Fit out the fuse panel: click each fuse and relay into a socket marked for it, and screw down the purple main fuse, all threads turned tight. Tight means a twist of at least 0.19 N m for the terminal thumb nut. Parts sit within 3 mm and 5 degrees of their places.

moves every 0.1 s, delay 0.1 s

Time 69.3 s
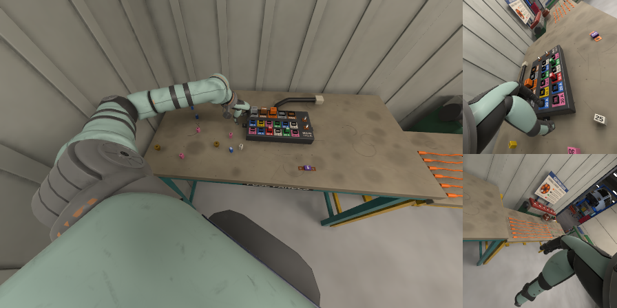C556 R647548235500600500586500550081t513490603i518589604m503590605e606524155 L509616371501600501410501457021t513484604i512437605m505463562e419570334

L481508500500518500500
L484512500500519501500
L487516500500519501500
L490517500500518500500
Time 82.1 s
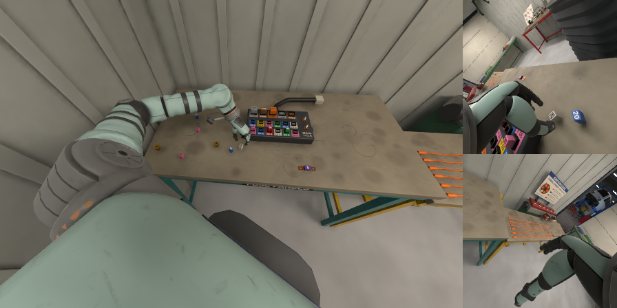C556 R647548235500600500586500550081t513490603i518589604m503590605e606524154 L508629353500600500416500554022t513485604i513437605m506463562e427575336

L499515499501498500500
L499514499i500505500
L499511499t500497500i500505500
Lt500497500i500505500
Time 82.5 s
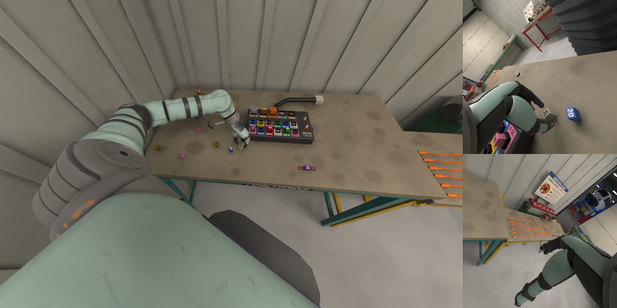C556 R647548235500600500586500550081t513490603i518589604m503590605e606524154 L508635353500600500415500553015t513480604i513442605m506463562e427578334

L499500499t500497500i500505500
Lt500496500i500505500
Lt500496500i500505500
Lt500496500i501505500
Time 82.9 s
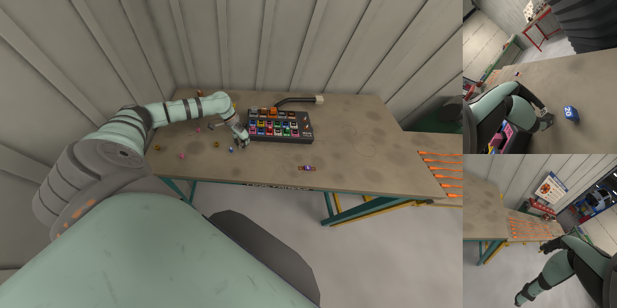C556 R647548235500600500586500550081t513490603i518589604m503590605e606524154 L508636353500600500415500553008t513476604i513448605m506463562e427579334

Lt500496500i501505500
Lt500496500i501506500
Lt500498499i500504498
Lt500493497i501508496m500500498
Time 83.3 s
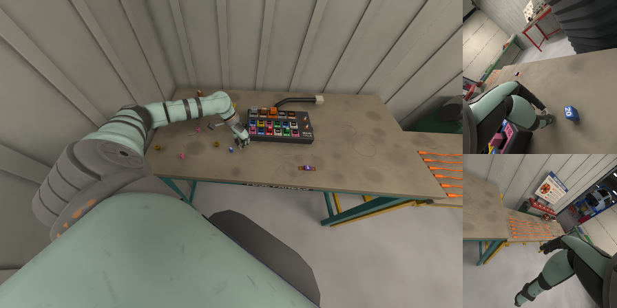C556 R647548235500600500586500550081t513490603i518589604m503590605e606524154 L508636353500600500415500553004t513474605i514452606m506463562e427579334

L499498500t501487495i502512494m500500497
L499490500t501486496
L500482499500499500500m500500497
L499477499500496500500
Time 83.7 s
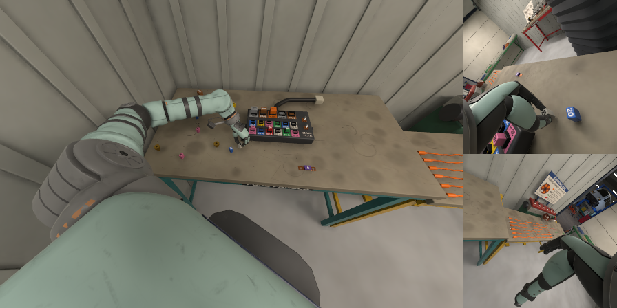C556 R647548235500600500586500550081t513490603i518589604m503590605e606524154 L508633353500600500415500553002t513473604i514453605m506463560e427578334

L499474499500492500500m500500497
L500476500500487500500
L500481500499484500500
L501483500499482500500m500500498
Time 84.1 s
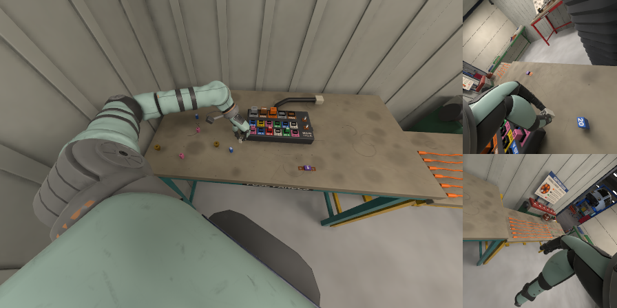C556 R647548235500600500586500550081t513490603i518589604m503590605e606524155 L508623353499600501408499539002t513473604i514453605m506463557e423572335

L504483501500482500500
L507485502500482499500
L510487504500482499500t502488496m500500498
L513491505500482500500
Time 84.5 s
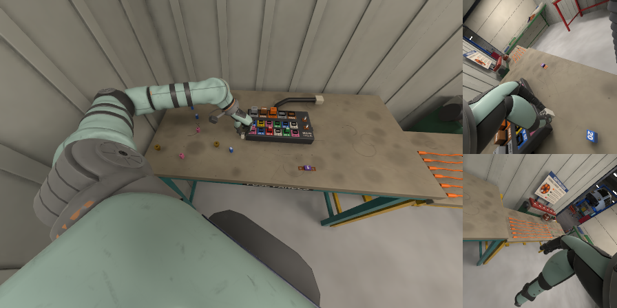C556 R647548235500600500586500550081t513490603i518589604m503590605e606524155 L511617354500600500401500511002t513473604i514453605m506463555e420567335

L514494505500482500500
L515496505500482500500
L515498504500482500500
L515498505501482500500
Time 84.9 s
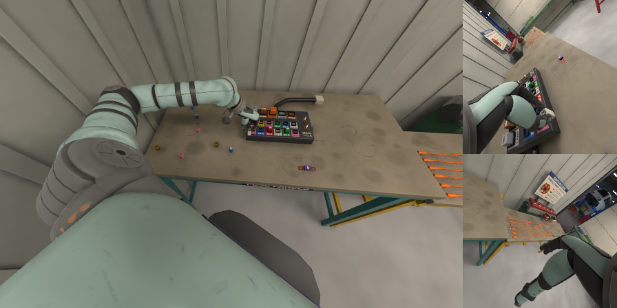C556 R647548235500600500586500550081t513490603i518589604m503590605e606524155 L518615357499600500401499484002t513473604i514453605m506463553e423566337

L515499505501482500500
L515499505500482499500
L515498505500482499500
L514499505500482500500
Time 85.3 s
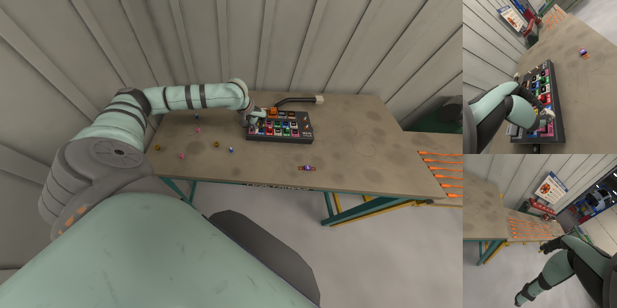C556 R647548235500600500586500550081t513490603i518589604m503590605e606524155 L525615359500600500410500457002t513473604i514453605m506463553e430569339

L515499505500482500500
L515498505500482500500
L515498505501482500500
L515499505501482500500
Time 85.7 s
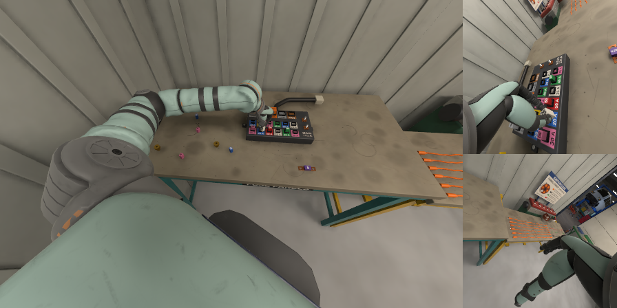C556 R647548235500600500586500550081t513490603i518589604m503590605e606524154 L532615362500600499425499434002t513473604i514453605m506463553e439572341

L515499505500482500500
L515499505500482500500
L515498505500482500500
L514499505501482500500
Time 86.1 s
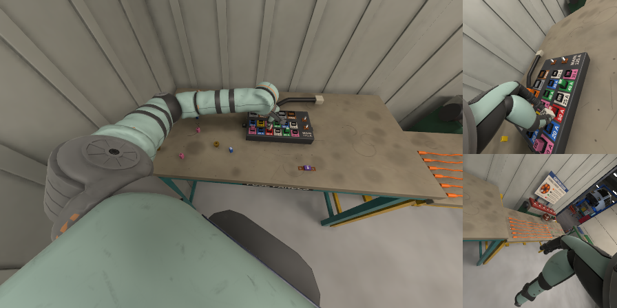C556 R647548235500600500586500550081t513490603i518589604m503590605e606524154 L539615365499600499447499415002t513473604i514453605m506463553e450575342

L514500506501482500500
L514500506501482500500
L514502505500482500500
L513505504500483500500
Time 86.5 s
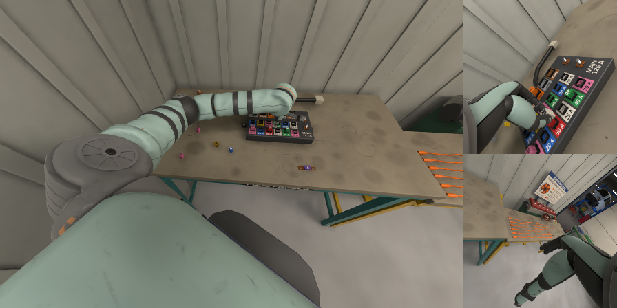C556 R647548235500600500586500550081t513490603i518589604m503590605e606524154 L546616368499600500472499404002t513473604i514453605m506463553e463576341

L511506503501484499500
L505504502501490499500
hold
hold
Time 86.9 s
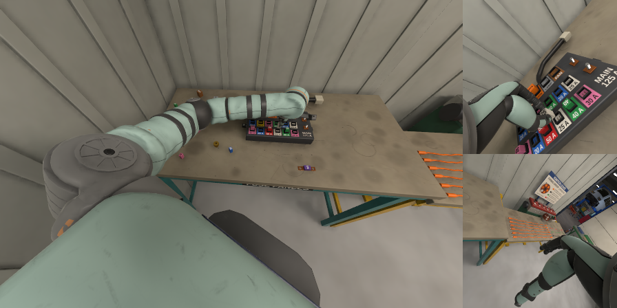C556 R647549235500600500586500550081t513490603i518589604m503590605e605524154 L550618369500600500491500400002t513473604i514453605m506463553e472578339

hold
L500504501500498500500
L501510502500496500500
L500510501
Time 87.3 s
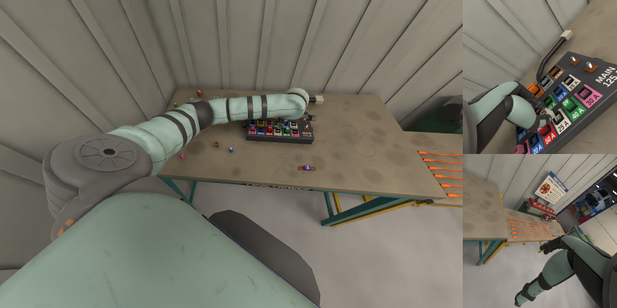C556 R647548235500600500586500550081t513490603i518589604m503590605e606524154 L550620369500600500493500400002t513473604i514453605m506463553e473578338

L499508501
L498506500
L498504499
L498504499
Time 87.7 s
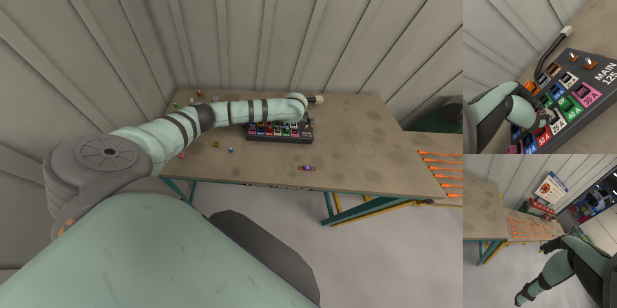C556 R647548235500600500586500550081t513490603i518589604m503590605e606524154 L550624370500600500494500400002t513473604i514453605m506463553e474580337

L498504500
L499503500
hold
hold
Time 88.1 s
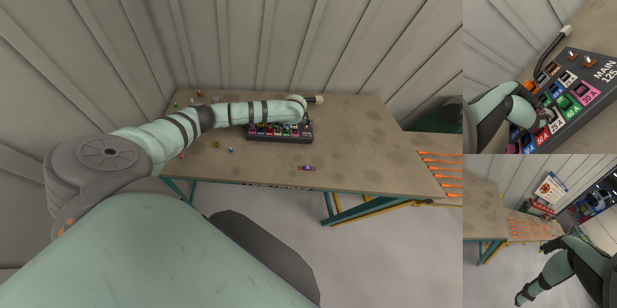C556 R647548235500600500586500550081t513490603i518589604m503590605e606524155 L551625370500600500494500400002t513473604i514453605m506463553e474580337

hold
L498501500t502484494i503514494m500499500
L498502500t503474489i505524488
L498506501t504469485i506529483
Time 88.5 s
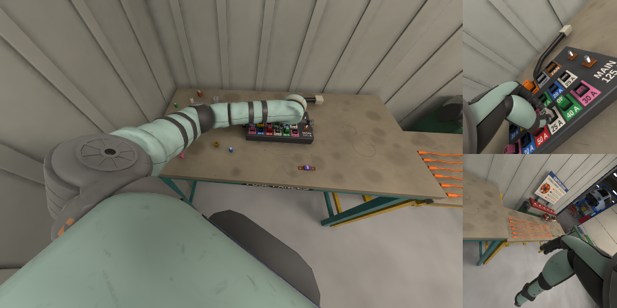C556 R647548236500600500586500550081t513490603i518589604m503590605e606524155 L550625370500600500494500400002t514472604i515453605m506463553e474580337

L498510500t504470484i505530482
L498512500t504469484m500500499
L498512501
L498512501
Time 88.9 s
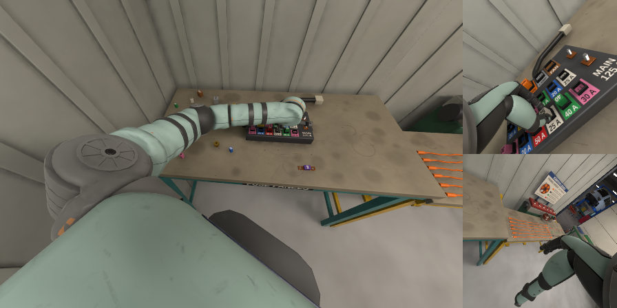C556 R647548236500600500586500550081t513490603i518589604m503590605e606524156 L551627371500600501494501400001t513472603i514454605m506462553e474581338

L498510501
L498504501
L498499501
L498498501
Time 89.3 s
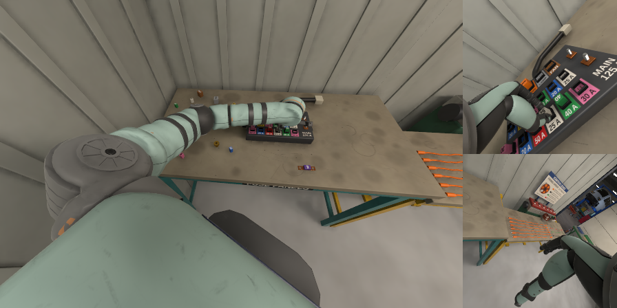C556 R647548236500600500586500550081t513490603i518589604m503590605e606524155 L550627370500600500494500400001t513472603i514454605m506462553e474581337

hold
hold
Lt503476490i505523488
Lt501492498i502509497
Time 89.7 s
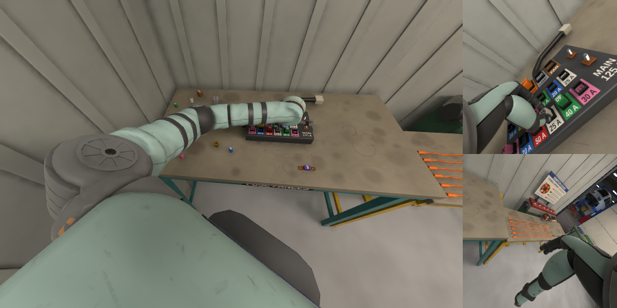C556 R647548235500600500586500550081t513490603i518589604m503590605e606524155 L550627370500600500494500400001t513472604i514454605m506462553e474581337

Lt500501500i500499500
Lt500501500
L499499500t499501500i499498500
Lt500502500
Lt500505500i500493500m500500501
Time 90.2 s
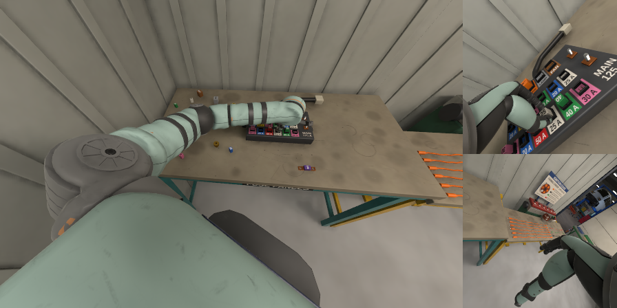C556 R647548235500600500586500550081t513490603i518589604m503590605e606524155 L550627370500600500494500400006t513475604i513451605m506462553e474581337

Lt500511500i500488500m500500502
Lt499509500i499488500m500501506
Lt499505500
Lt500501500m499500505
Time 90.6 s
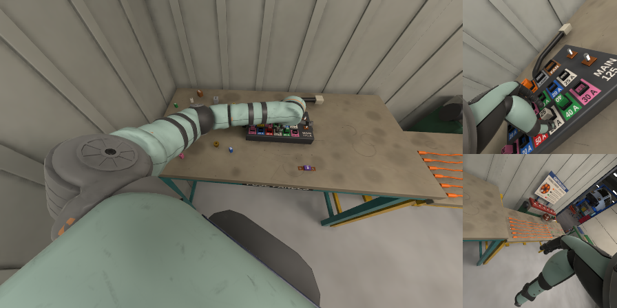C556 R647548235500600500586500550081t513490603i518589604m503590605e606524154 L550627370500600500494500400020t513484604i513440605m506463556e474581337

Lm499500505
L498497500i500499500
L497487499m500500502
L495478498500501500500
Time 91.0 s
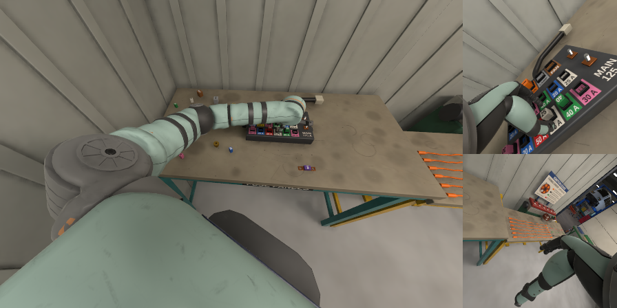C556 R647548235500600500586500550081t513490603i518589604m503590605e606524154 L550626370500600500494500400021t513484604i512437605m505463562e474581337

L487476495500507500500e482490509
L476478492500513500500
L467486489500516500500
L463495486500517500500
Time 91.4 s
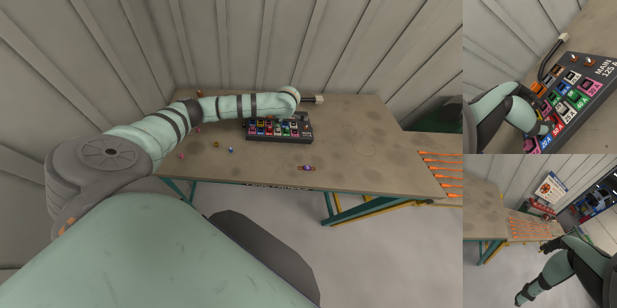C556 R647548235500600500586500550081t513490603i518589604m503590605e605524154 L543616367500600501481501402022t513484604i512437605m505463562e465578340

L462499485499517500500
L462499486499517500500
L462499486499517501500
L462499486499517501500
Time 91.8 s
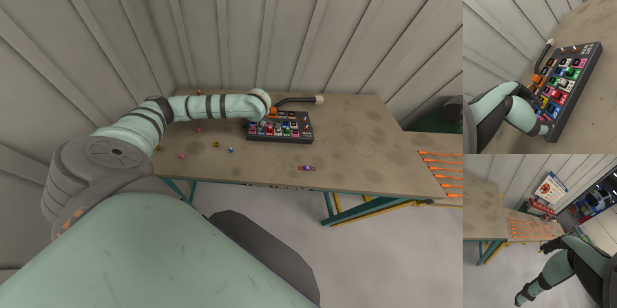C556 R647548235500600500586500550081t513490603i518589604m503590605e606524154 L527616361500600501456501410022t513484604i512437605m505463562e444576340

L462500486499517500500
L462501486500517500500
L464506486500517500500
L466513487499517500500
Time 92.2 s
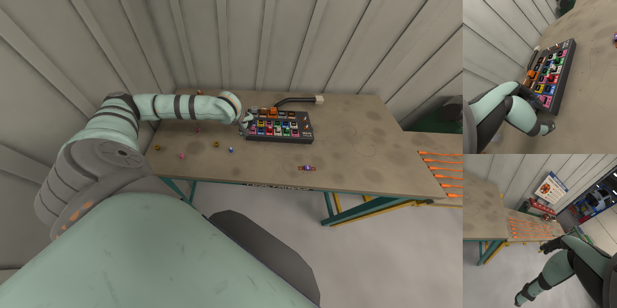C556 R647548235500600500586500550081t513490603i518589604m503590605e606524154 L511617355500600501434501425022t513484604i512437605m505463562e423570336

L471519489499516500500
L477522491500515500500
L483521493500512500500
L487516495499509500500
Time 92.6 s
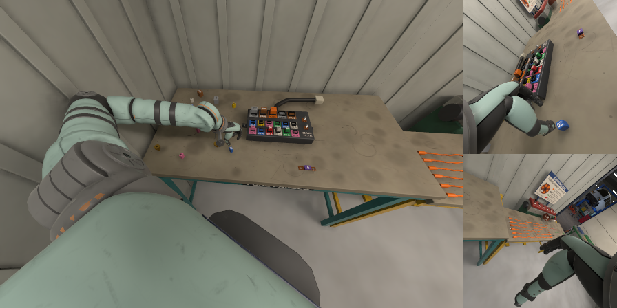C556 R647548236500600500586500550081t513490603i518589604m503590605e606524155 L500626350500600501418500442022t513484604i512437605m505463562e410564329

L493508497
L498501499500501500500
hold
hold
hold
